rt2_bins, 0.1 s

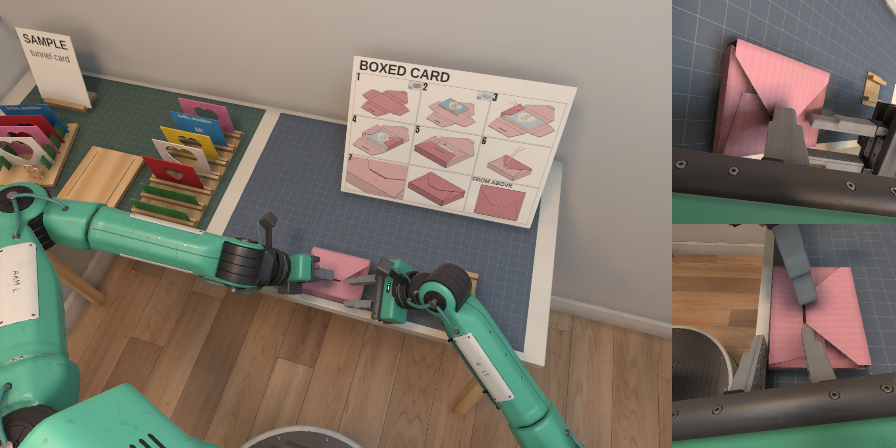R 483 -29 29, 1 80 -60, 98 12 17, 34. L 503 32 35, 38 -56 -74, 0 -80 60, 0. Base. Camera 141 -153 914, 47 20 -86, 29 -96 -6

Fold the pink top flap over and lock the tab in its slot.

0 128 128 128 128 128 128 176 130 128 128 127 143 117 255 128 128 128
